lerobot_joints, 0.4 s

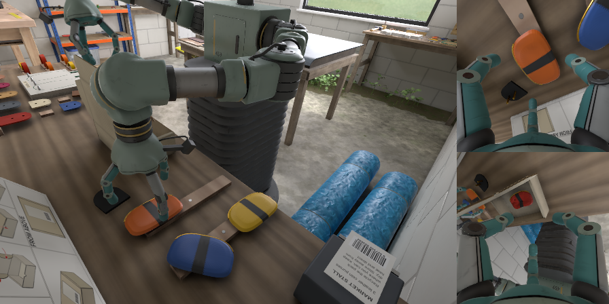R joints 111 35 -93 89 -91 97 -11, 524 -109 1031, 2 37 -93, -80 -55 -23, 73, tips 0 -44 147, 39 22 147, -39 23 147. L joints 91 35 -89 59 -127 112 75, 627 311 865, 0 0 -100, 5 100 0, 115, tips 0 66 147, 57 -33 147, -57 -33 147. Torso joints 261. Base. Camera 768 664 1242, -59 -55 -59, -71 70 6
{"right_j1.pos": 111.1, "right_j2.pos": 35.4, "right_j3.pos": -92.8, "right_j4.pos": 89.5, "right_j5.pos": -90.8, "right_j6.pos": 97.0, "right_j7.pos": -10.8, "right_grip.pos": 51, "right_thumb_x.pos": 0.0, "right_thumb_y.pos": -44.3, "right_thumb_z.pos": 146.7, "right_index_x.pos": 38.5, "right_index_y.pos": 22.2, "right_index_z.pos": 146.5, "right_middle_x.pos": -38.6, "right_middle_y.pos": 22.5, "right_middle_z.pos": 146.6, "left_j1.pos": 91.4, "left_j2.pos": 34.7, "left_j3.pos": -89.0, "left_j4.pos": 59.5, "left_j5.pos": -126.8, "left_j6.pos": 112.2, "left_j7.pos": 75.3, "left_grip.pos": 81, "left_thumb_x.pos": 0.0, "left_thumb_y.pos": 65.6, "left_thumb_z.pos": 146.6, "left_index_x.pos": 56.6, "left_index_y.pos": -32.7, "left_index_z.pos": 146.8, "left_middle_x.pos": -57.1, "left_middle_y.pos": -33.1, "left_middle_z.pos": 146.6, "t1.pos": 260.9, "forward.pos": 0.0, "left.pos": 0.0, "turn_left.pos": 0.0}

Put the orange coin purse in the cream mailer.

{"right_j1.pos": 111.1, "right_j2.pos": 35.4, "right_j3.pos": -92.8, "right_j4.pos": 89.5, "right_j5.pos": -90.8, "right_j6.pos": 97.0, "right_j7.pos": -10.8, "right_grip.pos": 51, "right_thumb_x.pos": 0.0, "right_thumb_y.pos": -44.5, "right_thumb_z.pos": 146.1, "right_index_x.pos": 38.3, "right_index_y.pos": 22.6, "right_index_z.pos": 146.2, "right_middle_x.pos": -38.5, "right_middle_y.pos": 22.4, "right_middle_z.pos": 147.2, "left_j1.pos": 87.1, "left_j2.pos": 34.9, "left_j3.pos": -87.7, "left_j4.pos": 59.6, "left_j5.pos": -127.1, "left_j6.pos": 108.2, "left_j7.pos": 78.3, "left_grip.pos": 76, "left_thumb_x.pos": 0.0, "left_thumb_y.pos": 62.5, "left_thumb_z.pos": 147.1, "left_index_x.pos": 53.4, "left_index_y.pos": -30.6, "left_index_z.pos": 147.3, "left_middle_x.pos": -52.5, "left_middle_y.pos": -30.3, "left_middle_z.pos": 146.4, "t1.pos": 260.8, "forward.pos": 0.2, "left.pos": 0.1, "turn_left.pos": 0.0}
